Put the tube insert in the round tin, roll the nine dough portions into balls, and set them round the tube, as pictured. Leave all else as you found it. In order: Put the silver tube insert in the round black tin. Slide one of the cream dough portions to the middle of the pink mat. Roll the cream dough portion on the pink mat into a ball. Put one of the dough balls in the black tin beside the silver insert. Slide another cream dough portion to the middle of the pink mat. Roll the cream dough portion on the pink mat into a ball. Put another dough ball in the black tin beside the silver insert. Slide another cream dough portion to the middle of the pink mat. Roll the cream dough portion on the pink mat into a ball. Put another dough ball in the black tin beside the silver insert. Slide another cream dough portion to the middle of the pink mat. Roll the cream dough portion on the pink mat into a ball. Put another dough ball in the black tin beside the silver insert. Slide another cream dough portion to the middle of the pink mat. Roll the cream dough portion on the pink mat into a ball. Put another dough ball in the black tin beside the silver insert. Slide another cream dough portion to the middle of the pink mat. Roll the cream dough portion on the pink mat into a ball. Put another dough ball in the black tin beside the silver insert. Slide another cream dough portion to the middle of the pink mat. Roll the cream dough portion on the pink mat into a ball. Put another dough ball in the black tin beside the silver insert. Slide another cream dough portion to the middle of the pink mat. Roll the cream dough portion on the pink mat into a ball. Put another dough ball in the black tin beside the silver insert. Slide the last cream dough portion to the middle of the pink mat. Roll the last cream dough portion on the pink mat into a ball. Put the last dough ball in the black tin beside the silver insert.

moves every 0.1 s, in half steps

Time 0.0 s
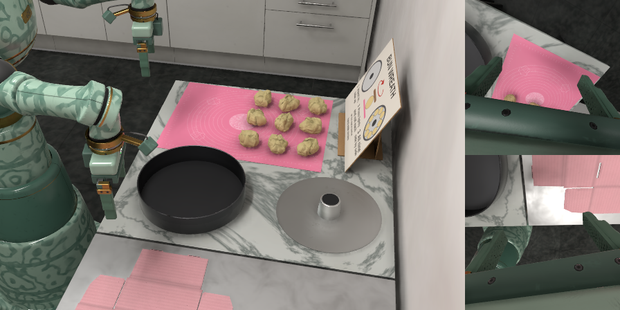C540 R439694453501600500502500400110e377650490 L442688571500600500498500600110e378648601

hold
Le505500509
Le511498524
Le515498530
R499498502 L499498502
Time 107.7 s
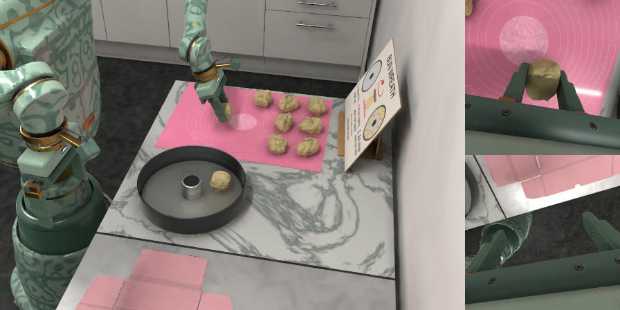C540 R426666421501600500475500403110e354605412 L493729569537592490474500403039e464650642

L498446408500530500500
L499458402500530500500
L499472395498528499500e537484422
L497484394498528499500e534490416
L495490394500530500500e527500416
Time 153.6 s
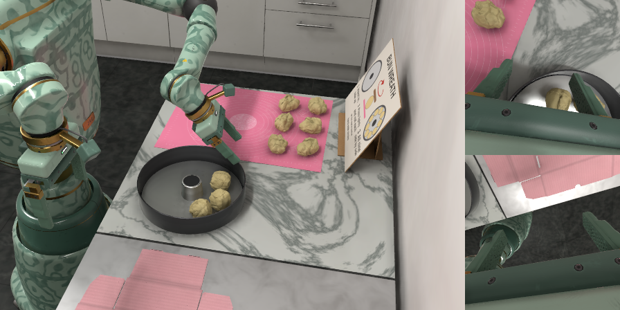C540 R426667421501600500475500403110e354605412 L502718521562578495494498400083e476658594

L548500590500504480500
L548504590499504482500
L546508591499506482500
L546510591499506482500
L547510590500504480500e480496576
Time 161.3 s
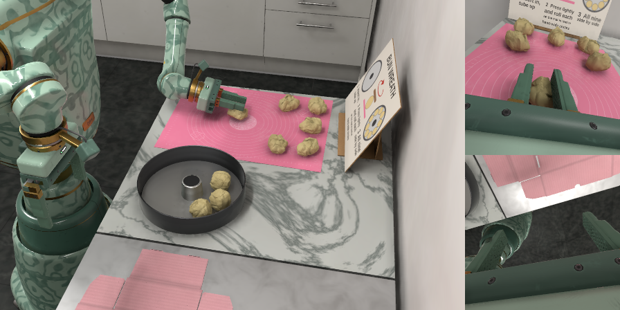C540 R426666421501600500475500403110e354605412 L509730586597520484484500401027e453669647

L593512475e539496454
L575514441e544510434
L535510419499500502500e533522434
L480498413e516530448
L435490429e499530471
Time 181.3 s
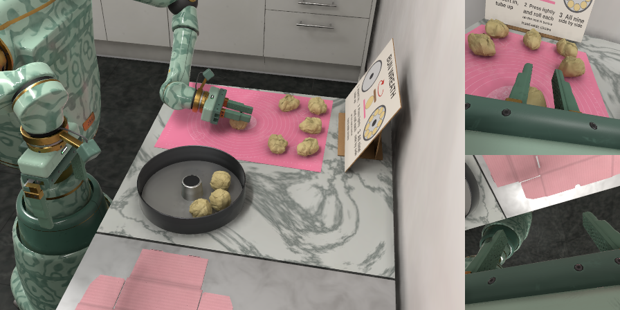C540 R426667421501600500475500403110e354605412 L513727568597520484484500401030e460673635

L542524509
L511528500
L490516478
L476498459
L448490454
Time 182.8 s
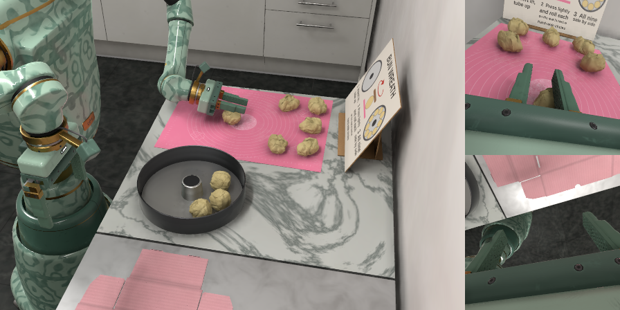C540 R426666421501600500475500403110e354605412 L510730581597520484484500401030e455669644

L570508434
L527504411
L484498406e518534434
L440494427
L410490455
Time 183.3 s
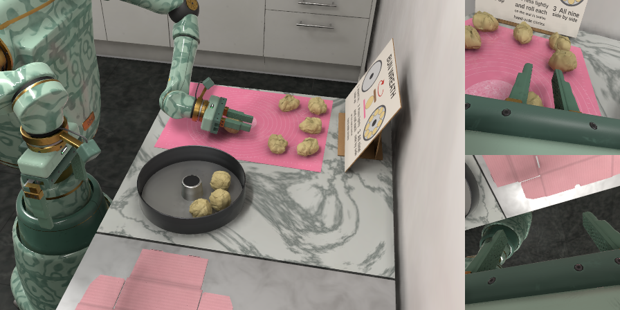C540 R426667421501600500475500403110e354605412 L508730560597521484484500401030e461676629

L399490496
L405490533e464520539
L431494570e469494558
L465500592
L517502592
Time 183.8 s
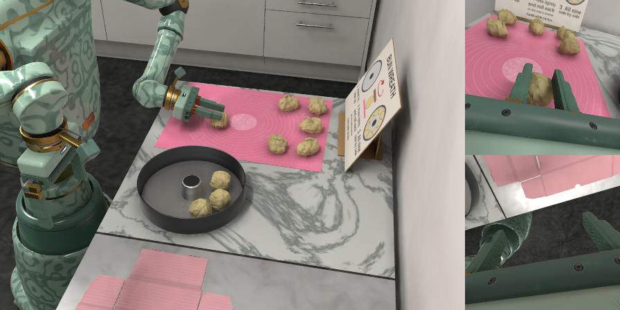C540 R426667421501600500475500403110e354605412 L491728572596521484484500401030e453678640

L558500577
L587504541
L598510505e533476479
L590510462e543496451
L567508431e539512434
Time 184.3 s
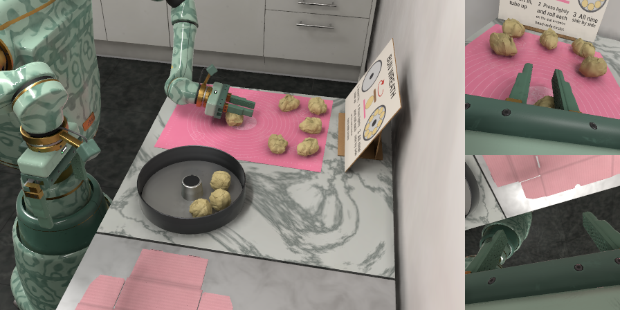C540 R426667421501600500475500403110e354605412 L514730577597520484484500401030e458670641

L522504414e527526431
L478498410e514536441
L440494431e496538464
L421490462e484536487
L429492489
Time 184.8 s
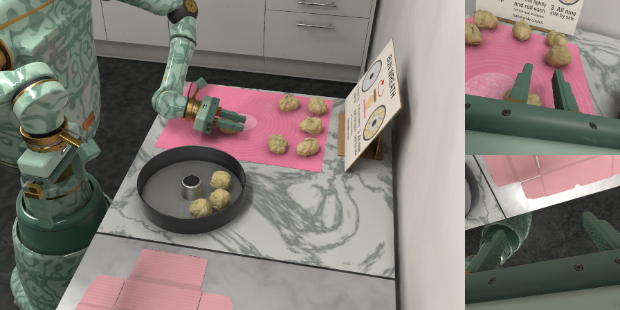C540 R426667421501600500475500403110e354605412 L504729560596521484484500401030e460678629

L451492503
L476480505
L486468503
L456476496
L425490492
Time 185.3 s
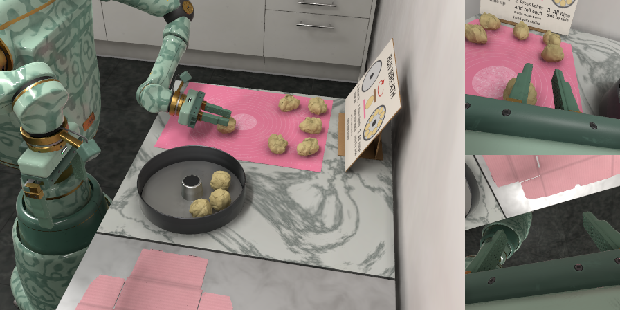C540 R426667421501600500475500403110e354605412 L493724560596521484484500401030e457680632

L441496495
hold
L498500499
hold
L500500500500500500540
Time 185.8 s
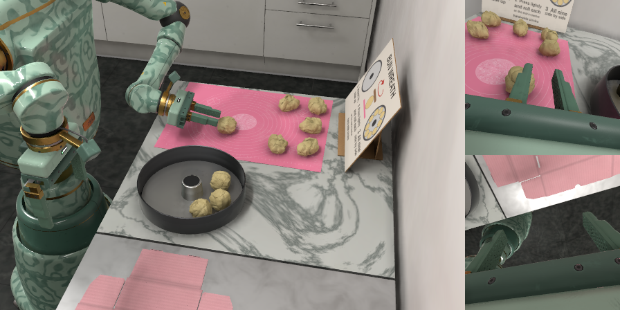C540 R426667421501600500475500403110e354605412 L488724559597521484484500401030e454684632

L499498502500500500540
L500498500500500500540
L500500500500500500515e504496495
hold
hold
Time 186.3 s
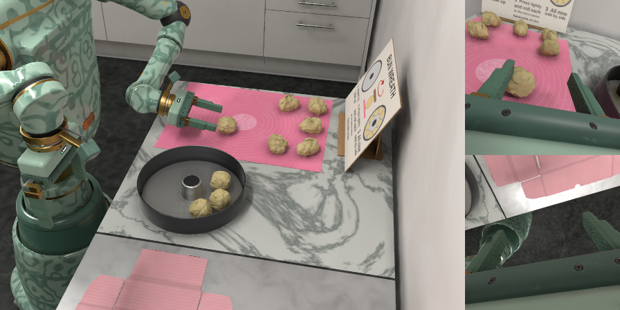C540 R426667421501600500475500403110e354605412 L488724559597521484484500401078e454683631

L499500502501500503500
L508502508503500514500
L518504514505500528500
L519504517507500535500
L518504519506500537500
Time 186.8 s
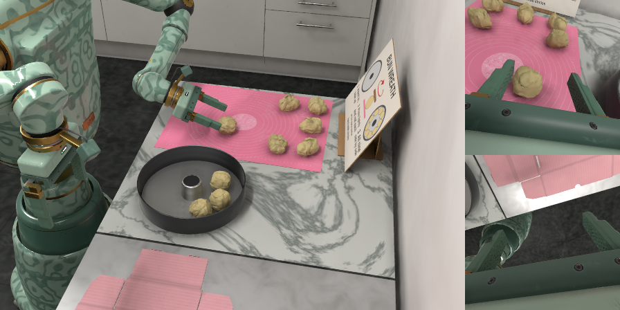C540 R426667421501600500475500403110e354605412 L492725562590541486484500401078e457677635

L517506516506500537500
L513508514507500535500
L511512511505500535500e518456510
L509516508507500535500
L508522508506500537500
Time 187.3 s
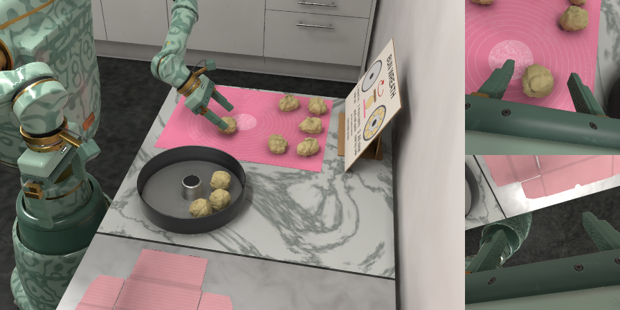C540 R426667421501600500475500403110e354605412 L495729565571570489484500401078e461665639

L502526505506498537500
L501530503507498535500
L500530500507500535500
L498530499505500535500
L496526500504500532500
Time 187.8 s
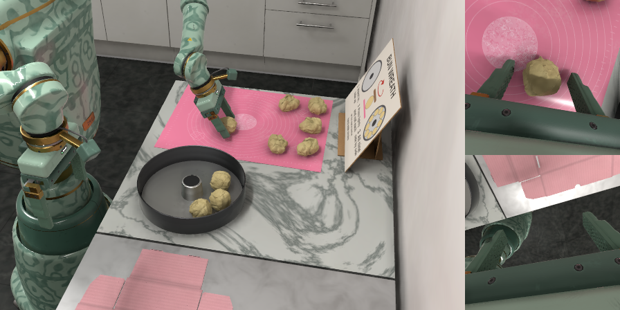C540 R426667421501600500475500403110e354605412 L495736566547588493484500401078e465660637

L497514501502500520500
hold
hold
hold
L500500500500500500464
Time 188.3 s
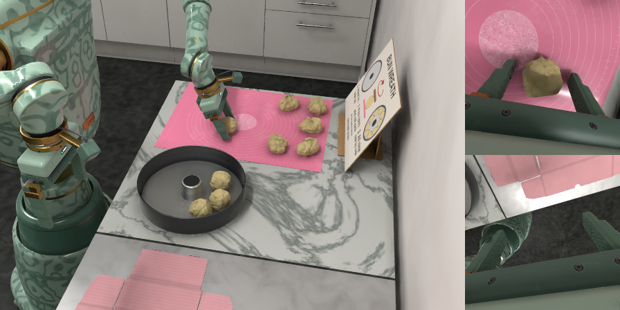C540 R426666421501600500475500403110e354605412 L495738566539592494484500401075e465659636

hold
hold
hold
L498486495500502500500
L493466480
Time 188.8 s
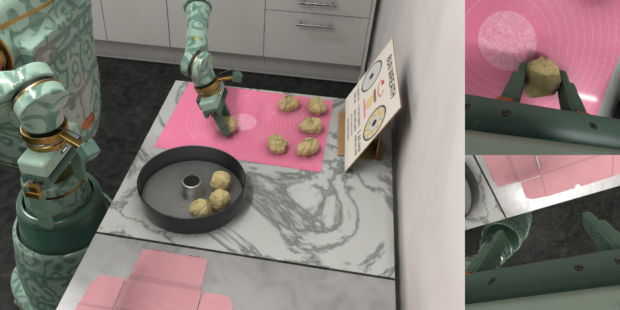C540 R426666421501600500475500403110e354605412 L495736565538592493484500401042e466659635

L488448458500506500500
L477440436500510500500
L472444418500510500500
L471452409500512500500
L469464404500512500500
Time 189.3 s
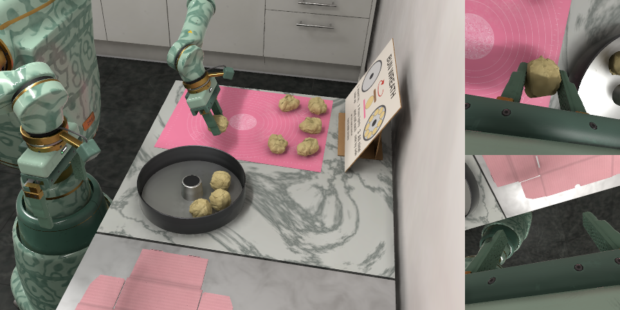C540 R426667421501600500475500403110e354605412 L488722545538592490474500403042e473655623

L466478401500512500500
L465488398500512500500
L464494400500512500500
L464496400500512500500
L465496398500512500500
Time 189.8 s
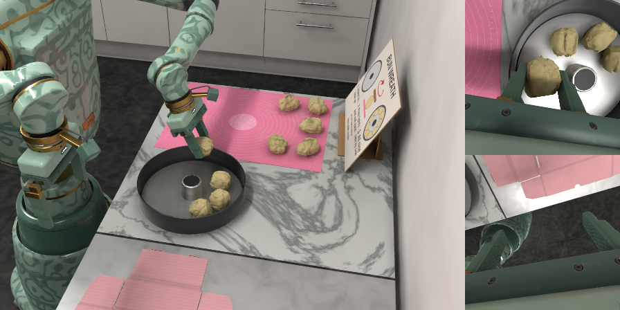C540 R426666421501600500475500403110e354605412 L479720517536592486464500407042e477655596

L465496398498512499500
L465496398498510499500
L464496400498512499500
L465494398498512499500
L469512409498510499500
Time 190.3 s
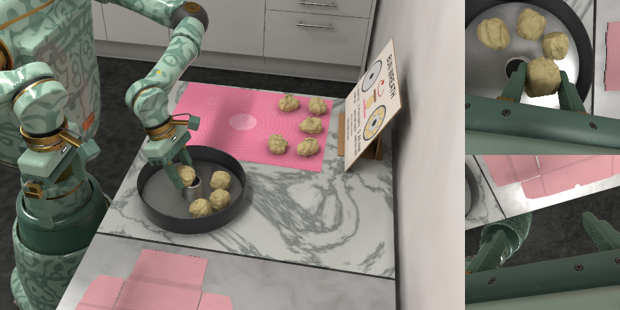C540 R426666421501600500475500403110e354605412 L470719489535592482454500411042e471657569

L476544429498508499500
L484564456498506499500
L494564484
L500552500
L501536503
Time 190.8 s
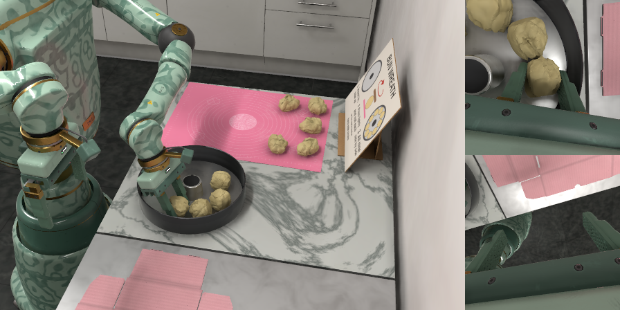C540 R426666421501600500475500403110e354605412 L467734481534592481452500412042e462666560

L501520503
L499508502
hold
hold
hold
L500500500500500500514
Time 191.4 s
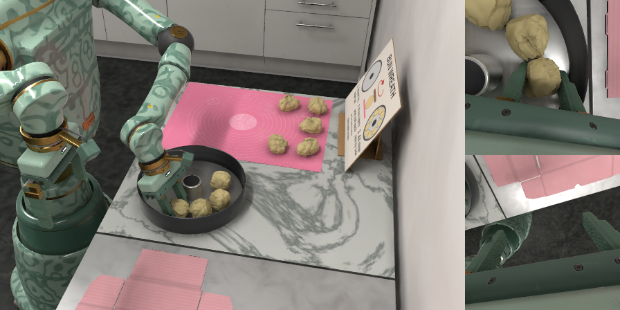C540 R426667421501600500475500403110e354605412 L467736481534592481451500413042e462667560

hold
hold
hold
L499496502
L500486500
L500472500
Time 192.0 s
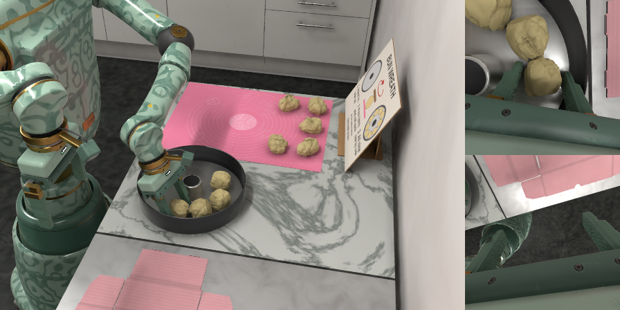C540 R426667421501600500475500403110e354605412 L467735481534592481452500413056e462667560

L500458500
L499450502
L500444500
L500448500
L500466500
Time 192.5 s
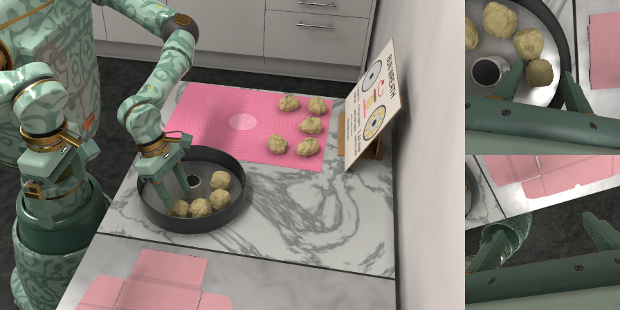C540 R426667421501600500475500403110e354605412 L467722481534592481451500413056e465659561

hold
hold
L499500502
L502500505500500500527
L518498523498498495500
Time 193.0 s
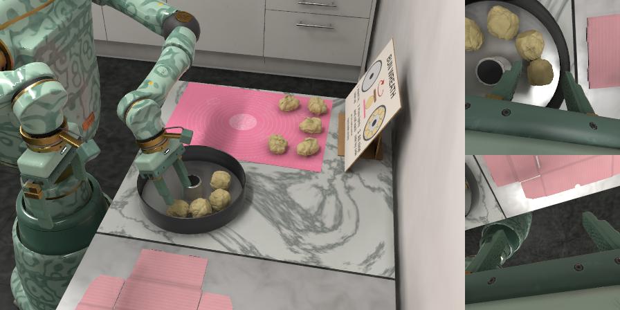C540 R426667421501600500475500403110e354605412 L468720482535592481452500412074e466659561

L538494544497494488500
L555490565494490482500
L567490578493488480500
L572492585492488479500
L572494585492488477500
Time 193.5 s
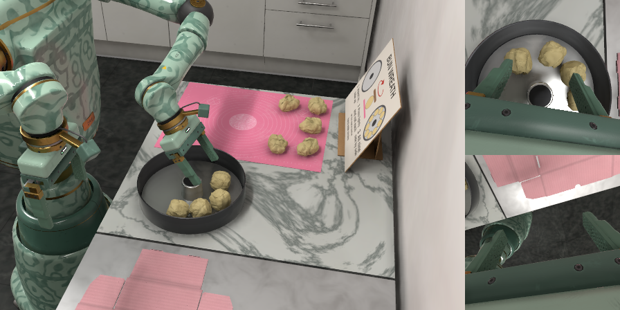C540 R426667421501600500475500403110e354605412 L484718501552583479461502408083e473657578

L570496584492488477500
L570500584492486477500
L570504584494486478500e506500572
L570506584494488478500e502498572
L570508584492488477500
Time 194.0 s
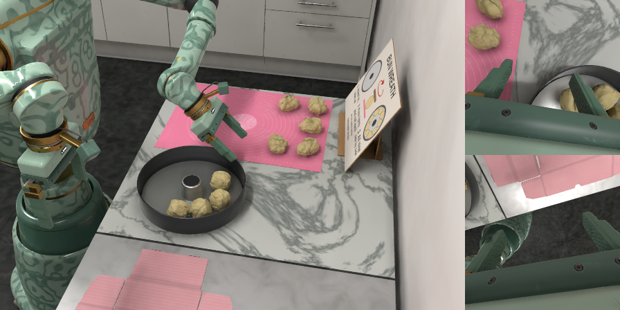C540 R426666421501600500475500403110e354605412 L504719524571568481472502404083e476657600

L569510584492488477500
L569514584492488477500
L565518582492488477500
L557516570495490481500
L544514556496492485500
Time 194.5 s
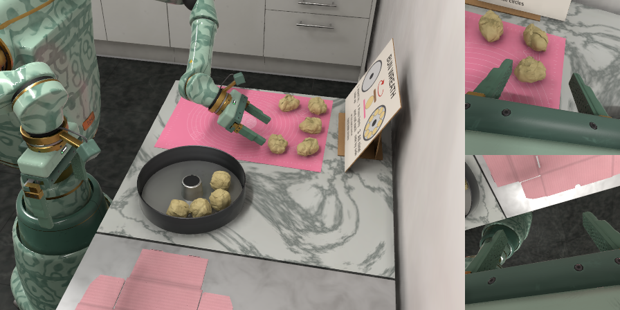C540 R426666421501600500475500403110e354605412 L521723545584552485483501402083e473660616

L523506532
L506500511499498497500
Le504496495
hold
hold
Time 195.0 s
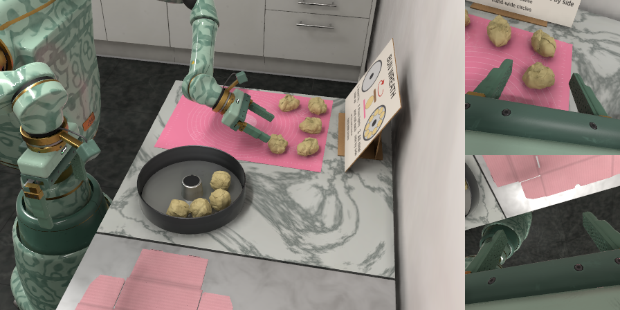C540 R426667421501600500475500403110e354605412 L523724548585550486484500401083e473660618

hold
hold
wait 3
L510516498
L519536495
L524546495
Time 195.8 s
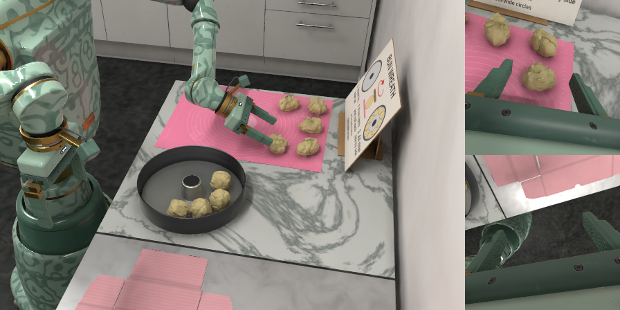C540 R426666421501600500475500403110e354605412 L525728547586550486484500401083e473662616

L524546495
L519536497
L512526498
L507512499
hold
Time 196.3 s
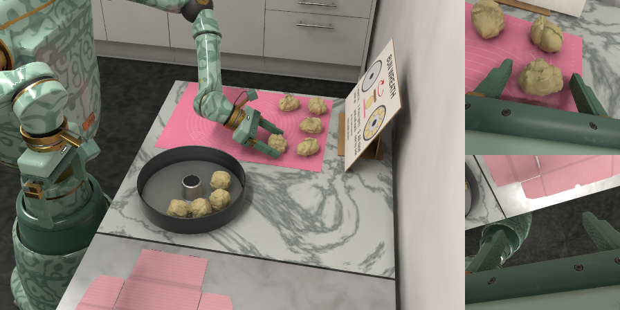C540 R426666421501600500475500403110e354605412 L530736546586550486484500401083e472666611

hold
L497500501500500500460
L499500502500500500460
L499500502500500500472
hold
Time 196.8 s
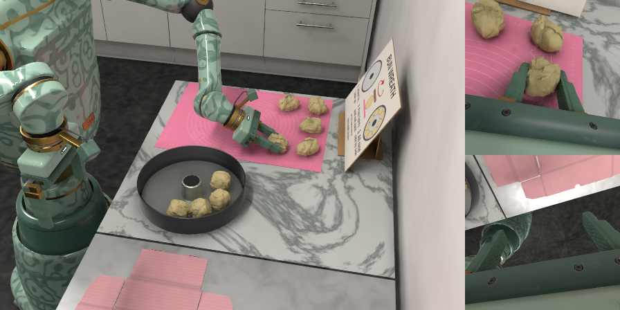C540 R426667421501600500475500403110e354605412 L530736546585550486484500401039e472666611

hold
hold
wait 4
L488482503500500500503
L472466510
L450468520500500500497e496486535
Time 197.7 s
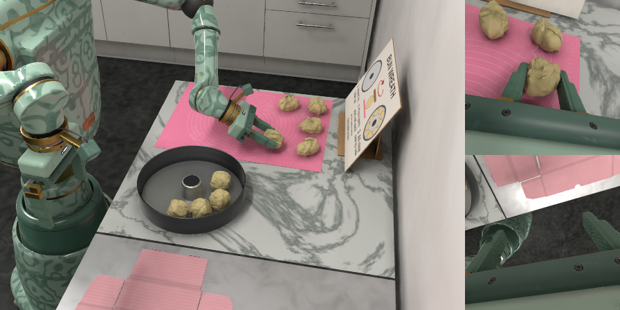C540 R426667421501600500475500403110e354605412 L526732548585550486484500401041e472665615

L434478533e490494544
L428490545e482504551
L430500557e477506558
L436502564
L440506568
